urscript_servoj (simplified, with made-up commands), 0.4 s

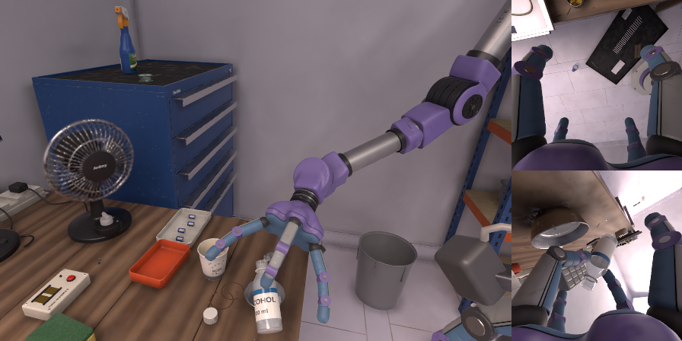R joints 20 4 50 -115 45 61, 751 -155 698, 70 56 -44, 13 51 85, 36, tips 0 -27 178, 115 0 177, 0 28 178, -116 0 176. L joints 49 0 55 48 -131 138, 736 258 892, 0 0 -100, 0 -100 0, 195, tips 0 110 179, 110 0 179, 0 -110 179, -110 0 179. Camera 947 247 1132, -35 -84 -41, -93 38 2
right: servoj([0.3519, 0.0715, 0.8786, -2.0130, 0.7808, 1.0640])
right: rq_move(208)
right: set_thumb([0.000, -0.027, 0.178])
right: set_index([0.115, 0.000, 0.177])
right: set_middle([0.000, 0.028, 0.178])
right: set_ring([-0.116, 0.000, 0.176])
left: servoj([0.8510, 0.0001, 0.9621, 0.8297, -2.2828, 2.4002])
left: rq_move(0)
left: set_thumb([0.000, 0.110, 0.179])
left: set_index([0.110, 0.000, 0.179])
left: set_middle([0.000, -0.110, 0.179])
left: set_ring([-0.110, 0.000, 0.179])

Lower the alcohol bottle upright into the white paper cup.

right: servoj([0.3443, 0.0125, 0.8434, -1.6767, 0.4333, 0.7706])
right: rq_move(227)
right: set_thumb([0.000, -0.013, 0.171])
right: set_index([0.116, 0.000, 0.177])
right: set_middle([0.000, 0.007, 0.167])
